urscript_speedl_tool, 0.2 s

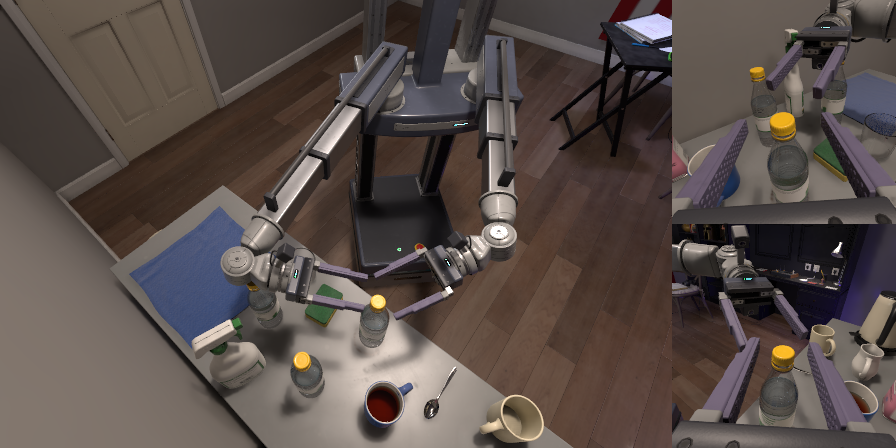R 32 620 277, 97 18 -15, -16 0 -99, 52. L 93 639 281, -90 26 -34, -35 0 94, 80. Camera 868, -2 81 58, 100 2 0

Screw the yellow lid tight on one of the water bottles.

speedl(in_tool([-0.045, -0.002, 0.044, -0.09, -0.20, 0.03]), a=5) # right
rq_move(89) # right
speedl(in_tool([-0.114, -0.008, 0.093, 0.04, -0.60, -0.03]), a=5) # left
rq_move(0) # left
